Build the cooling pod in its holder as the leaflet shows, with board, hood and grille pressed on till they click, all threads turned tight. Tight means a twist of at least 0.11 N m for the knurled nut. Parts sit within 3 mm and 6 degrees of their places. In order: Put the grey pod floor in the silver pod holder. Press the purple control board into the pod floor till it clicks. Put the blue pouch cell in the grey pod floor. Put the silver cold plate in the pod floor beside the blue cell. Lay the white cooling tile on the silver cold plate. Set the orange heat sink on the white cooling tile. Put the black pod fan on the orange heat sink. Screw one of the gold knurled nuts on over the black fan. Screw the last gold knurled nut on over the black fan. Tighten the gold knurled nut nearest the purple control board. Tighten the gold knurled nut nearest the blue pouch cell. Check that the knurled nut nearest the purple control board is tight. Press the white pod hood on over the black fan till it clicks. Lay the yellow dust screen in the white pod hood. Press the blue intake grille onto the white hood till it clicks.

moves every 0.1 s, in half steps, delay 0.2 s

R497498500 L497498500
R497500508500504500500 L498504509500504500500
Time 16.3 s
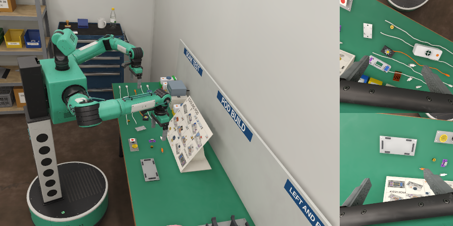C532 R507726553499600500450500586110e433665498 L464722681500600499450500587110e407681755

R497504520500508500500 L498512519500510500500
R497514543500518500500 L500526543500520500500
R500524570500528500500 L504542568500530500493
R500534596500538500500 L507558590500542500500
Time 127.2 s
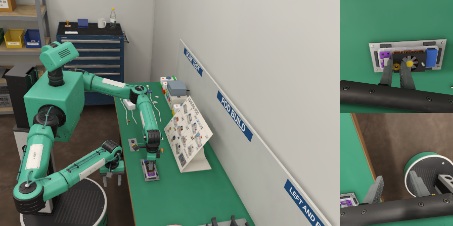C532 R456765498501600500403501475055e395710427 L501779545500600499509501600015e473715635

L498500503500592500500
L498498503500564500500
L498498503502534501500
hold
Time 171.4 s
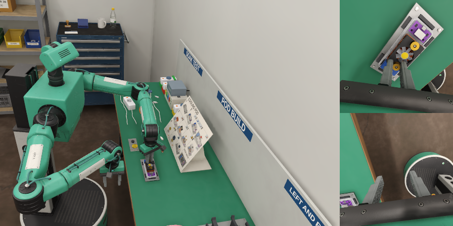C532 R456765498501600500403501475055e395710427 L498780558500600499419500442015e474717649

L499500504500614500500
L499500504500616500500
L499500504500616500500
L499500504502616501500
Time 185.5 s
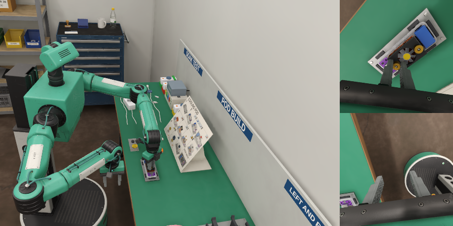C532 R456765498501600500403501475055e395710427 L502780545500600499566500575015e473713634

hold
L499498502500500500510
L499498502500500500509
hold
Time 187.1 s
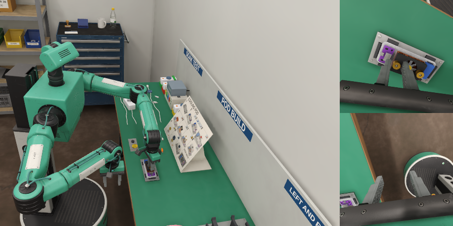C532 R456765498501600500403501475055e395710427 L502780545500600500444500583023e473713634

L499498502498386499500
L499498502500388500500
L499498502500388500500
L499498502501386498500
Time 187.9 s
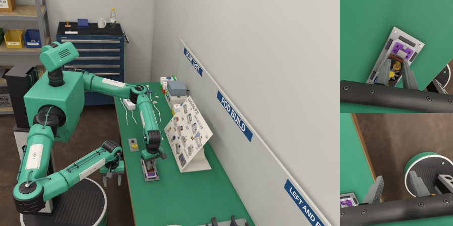C532 R456765498501600500403501475055e395710427 L502780545500600500422500438024e473714634

L497498500500460500500
hold
hold
L498498503500500500477
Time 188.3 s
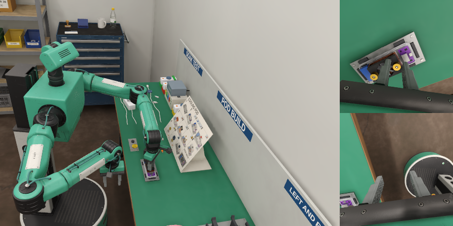C532 R456765498501600500403501475055e395710427 L502780545500600500463500407024e473714634

hold
L499498502
hold
L499500502500502500500
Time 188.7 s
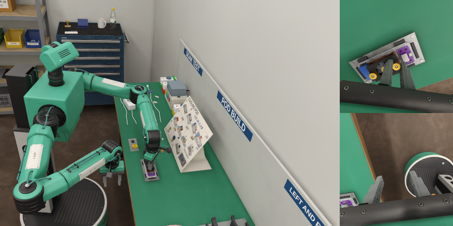C532 R456765498501600500403501475055e395710427 L502780545500600500464500407015e473714634

L499500502500518500500
L499500502500540500500
L500498503500570500500
L499498504500596500500
L498498503500610500500
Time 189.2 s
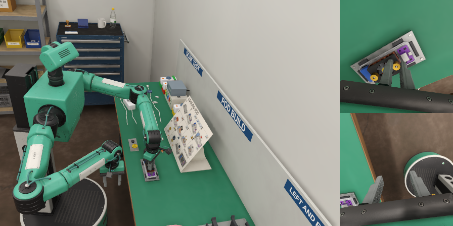C532 R456765498501600500403501475055e395710427 L502780545500600500452500412015e473714634

L498498503500610500500
L498498503500614500500
L498498503500614500500
L498498503500614500500
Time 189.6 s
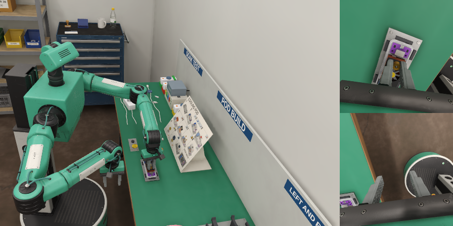C532 R456765498501600500403501475055e395710427 L502780545500600500405500468015e473714634

L499498504500612500500
L500498503500614500500
L500498503500614500500
L499498502500616500500
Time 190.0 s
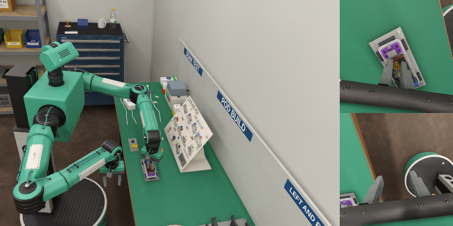C532 R456765498501600500403501475055e395710427 L501780545500600500411500547015e473713634

L499498502500616500500
L497498500500616500500
L496498502500614500500
L496498502500612500500
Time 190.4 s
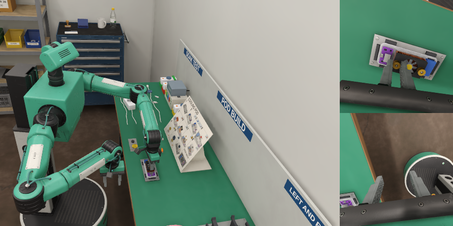C532 R456765498501600500403501475055e395710427 L502780545500600500474500597015e473713634

L496500505502612501500
L498500503500594500500
L499500504500570500500
L499498504500542500500
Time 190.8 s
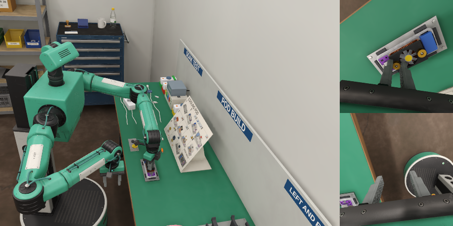C532 R456765498501600500403501475055e395710427 L502780544500600500553500585015e473713634

L500498503
L500498503501504498500
hold
L499498502500500500511
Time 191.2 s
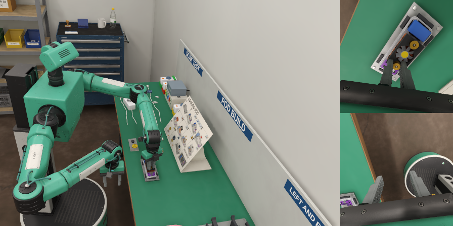C532 R456765498501600500403501475055e395710427 L502780545500600499578501563015e473713634

hold
L498498503500498500500
L498496503501482498500
L499494502501458498500
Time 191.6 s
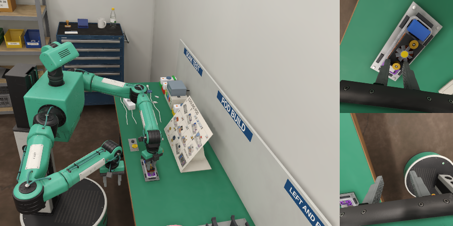C532 R456765498501600500403501475055e395710427 L502780545500600500578500563026e473713634

L497490500500426500500
L497486500498398499500
L498484503498384499500
L498484503498380499500
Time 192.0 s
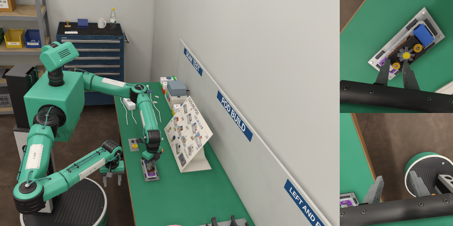C532 R456765498501600500403501475055e395710427 L502779545500600500556500583026e473712634

L498488506500380500500
L497492510500378500500
L495496516498380499500
L493498520498380499500
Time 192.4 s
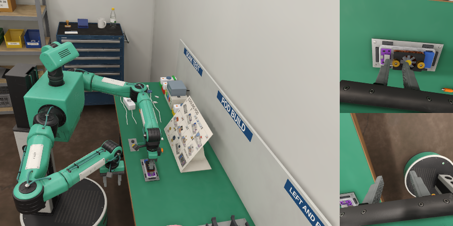C532 R456765498501600500403501475055e395710427 L501776545500600500474500596026e473711634

L492498524500380500500
L491498528500380500500
L490498530500380500500
L490498530498380499500
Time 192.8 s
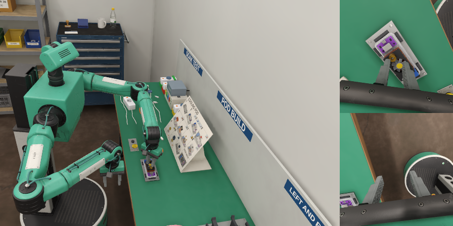C532 R456765498501600500403501475055e395710427 L501776549500600500409500542026e474711638

L491498528500380500500
L492498527500380500500
L493498520500382500500
L495500514500380500500
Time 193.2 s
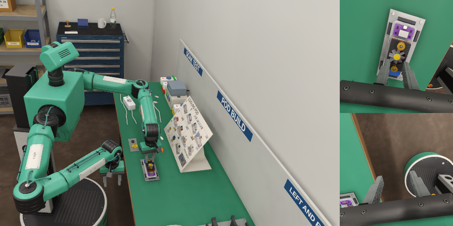C532 R456765498501600500403501475055e395710427 L499776555500600500410500456026e474711645

L496504509500380500500
L496508505501380498500
L498510503501382498500
L499512502500382500500
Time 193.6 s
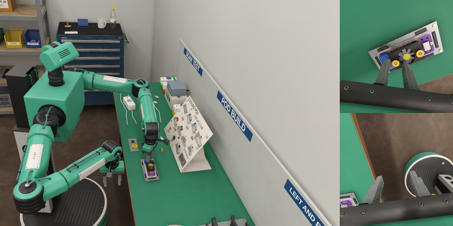C532 R456765498501600500403501475055e395710427 L498777558500600500476499403026e474711648

L499510502498400499500
L499506502500426500500
L496502502500458500500
L497500500500484500474
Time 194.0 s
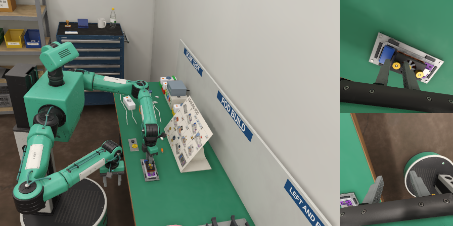C532 R456765498501600500403501475055e395710427 L498779558500600500554500416026e474713648

hold
hold
hold
hold
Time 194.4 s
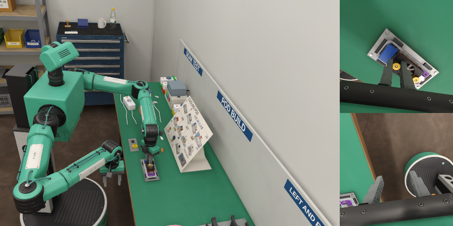C532 R456765498501600500403501475055e395710427 L498780558500600500569500428015e474714648

L498500503500518500500
L498500503500542500500
L498500503500574500500
L498500503500602500500
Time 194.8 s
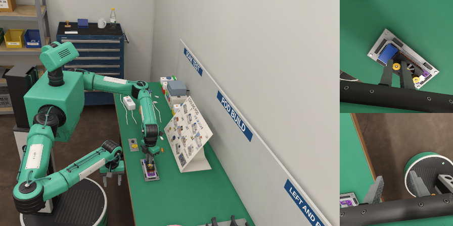C532 R456765498501600500403501475055e395710427 L498780558500600500565500424015e474714648

L499500502500616500500
L499500502500622500500
L499500502500622500500
L499500502500622500500
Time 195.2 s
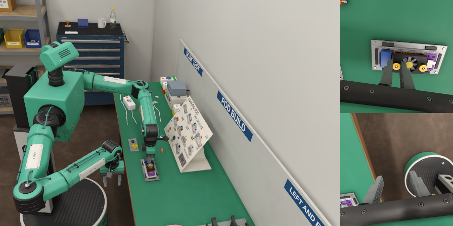C532 R456765498501600500403501475055e395710427 L498780558500600500505500400015e474713648

L499500502500622500500
L499500502500624500500
L498500503502622501500
L498498503502620501500
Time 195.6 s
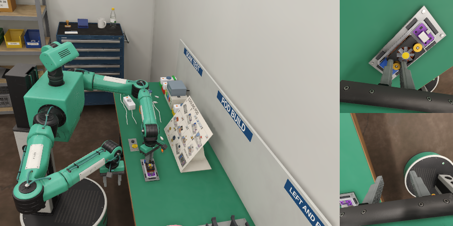C532 R456765498501600500403501475055e395710427 L498780558500600499426500432015e474713648

L498498503500620500500
L497498500500620500500
L497498500500620500500
L497498500500620500500
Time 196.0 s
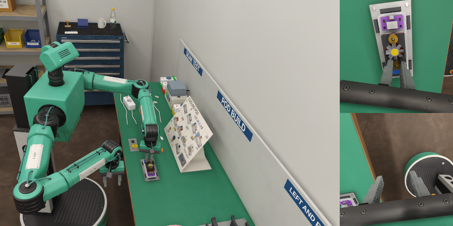C532 R456765498501600500403501475055e395710427 L498780558500600500401500514015e474712648

L498498503500620500500
L498498503500622500500
L498498503502620501500
L497498500502622501500
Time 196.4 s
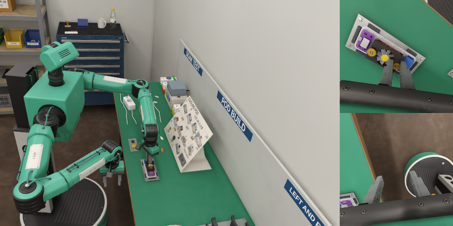C532 R456765498501600500403501475055e395710427 L498780558500600500448501586015e474712648

L496498502500620500500
L498498503500616500500
L498498503502598501500
L498498503502574501500
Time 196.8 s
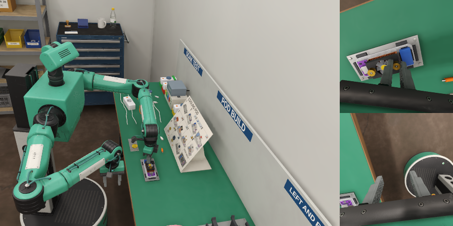C532 R456765498501600500403501475055e395710427 L498780558501600499533500595015e474711648

L498498503500544500500
hold
hold
L498498503500500500510
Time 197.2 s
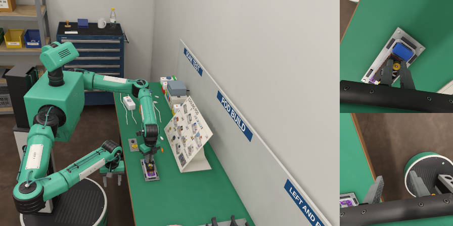C532 R456765498501600500403501475055e395710427 L498780558500600499577500563015e474711648

L499498502500500500509
hold
hold
L497498500500498500500
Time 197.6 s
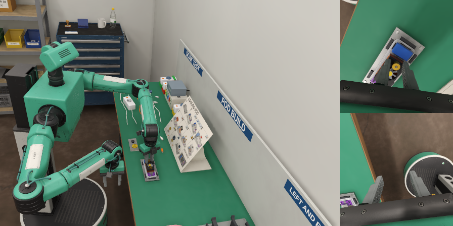C532 R456765498501600500403501475055e395710427 L498780558500600499579500562024e474711648

L497498500500480500500
L499498502500456500500
L499498502500426500500
L498498503500398500500
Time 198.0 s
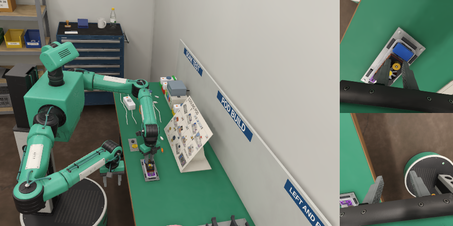C532 R456765498501600500403501475055e395710427 L498780558500600500572500569024e474711648

L498498503501382498500
L499500502501380498500
L499500502498380499500
L499500502498378499500
